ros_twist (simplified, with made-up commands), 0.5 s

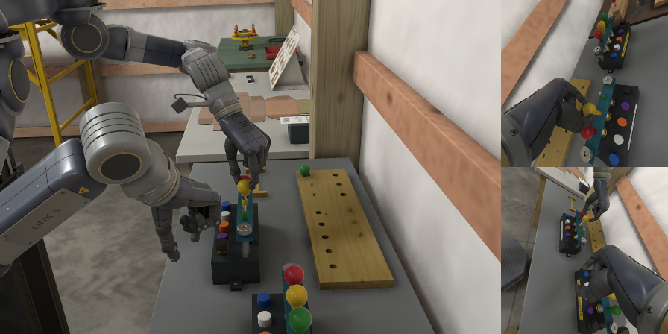R 364 -294 213, 0 0 -100, 47 88 0, 21, tips 15 22 124, 15 72 125, 6 43 74, -10 40 66, -21 39 60. L 449 -21 172, 0 0 -100, -71 70 0, 12, tips 19 -28 124, 16 -64 125, 7 -45 63, -10 -43 56, -22 -42 51. Base. Camera 481 -848 598, -2 90 -43, 100 1 -4

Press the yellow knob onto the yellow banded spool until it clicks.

right_twist: {linear: {x: 0.000, y: 0.000, z: 0.000}, angular: {x: 0.00, y: 0.00, z: 0.00}}
right_gripper: {position: 0.021}
right_thumb: {thumb_x: 0.000, thumb_y: 0.000, thumb_z: 0.000}
right_index: {index_x: 0.000, index_y: 0.000, index_z: 0.000}
right_middle: {middle_x: 0.000, middle_y: 0.000, middle_z: 0.000}
right_ring: {ring_x: 0.000, ring_y: 0.000, ring_z: 0.000}
right_little: {little_x: 0.000, little_y: 0.000, little_z: 0.000}
left_twist: {linear: {x: 0.001, y: 0.001, z: -0.022}, angular: {x: 0.00, y: 0.00, z: 0.00}}
left_gripper: {position: 0.000}
left_thumb: {thumb_x: -0.003, thumb_y: 0.001, thumb_z: 0.000}
left_index: {index_x: 0.000, index_y: 0.000, index_z: 0.000}
left_middle: {middle_x: 0.000, middle_y: 0.000, middle_z: 0.000}
left_ring: {ring_x: 0.000, ring_y: 0.000, ring_z: 0.000}
left_little: {little_x: 0.000, little_y: 0.000, little_z: 0.000}
cmd_vel: {linear: {x: 0.000, y: 0.000}, angular: {z: 0.000}}
